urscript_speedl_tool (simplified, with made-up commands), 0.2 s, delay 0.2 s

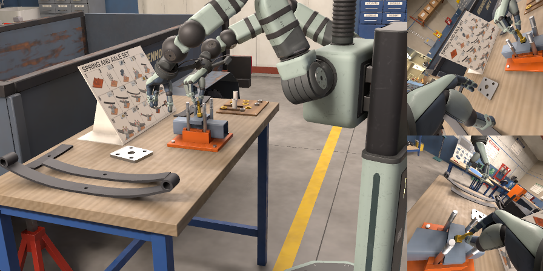R -34 450 1593, 10 95 -28, -79 -9 -60, 0, tips 13 32 104, 13 49 105, 6 37 55, -9 35 49. L -134 395 1365, 0 100 0, 64 0 -77, 67, tips 13 0 104, 19 -79 105, 6 -79 105, -8 -34 55. Base. Camera 1388, -1 34 94, 100 3 0

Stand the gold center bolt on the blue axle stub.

right: speedl(in_tool([0.019, 0.007, 0.006, 0.07, -0.32, -0.01]), a=5)
right: rq_move(255)
right: set_thumb([0.000, 0.000, 0.000])
right: set_index([0.000, 0.000, 0.000])
right: set_middle([0.000, 0.000, 0.000])
right: set_ring([0.000, 0.000, 0.000])
left: speedl(in_tool([0.000, 0.000, 0.000, 0.00, 0.00, 0.00]), a=5)
left: rq_move(44)
left: set_thumb([0.000, 0.000, 0.000])
left: set_index([0.000, 0.000, 0.000])
left: set_middle([0.000, 0.000, 0.000])
left: set_ring([0.000, 0.000, 0.000])
set_base([0.000, 0.000, 0.00])
